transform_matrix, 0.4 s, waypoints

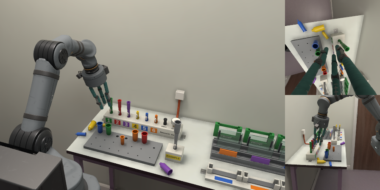R 587 110 960, 21 -16 -97, 81 58 8, 31. Base. Camera -390 -394 1641, 82 27 -50, 32 -95 2
matrix: -0.545 0.812 0.210 0.587 0.801 0.578 -0.156 0.110 -0.248 0.083 -0.965 0.960; gripper: 0.031
base: 0.000 0.000 0.000

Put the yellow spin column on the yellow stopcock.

matrix: -0.822 0.544 0.165 0.584 0.558 0.829 0.047 0.120 -0.112 0.131 -0.985 0.871
